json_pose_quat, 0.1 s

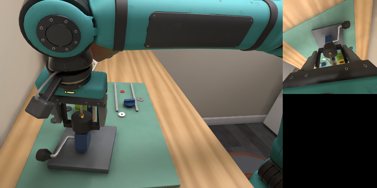R 803 -246 137, -13 -22 -97, 86 -51 0, 81. Base. Camera 881 82 408, -49 -70 -52, -85 51 11
{"arm": {"position": [0.803, -0.246, 0.137], "rotation": [0.064, 0.862, 0.490, -0.114], "gripper": 0.081}, "base": [0.000, 0.000, 0.000]}

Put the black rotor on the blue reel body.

{"arm": {"position": [0.803, -0.246, 0.133], "rotation": [0.067, 0.862, 0.490, -0.114], "gripper": 0.096}}
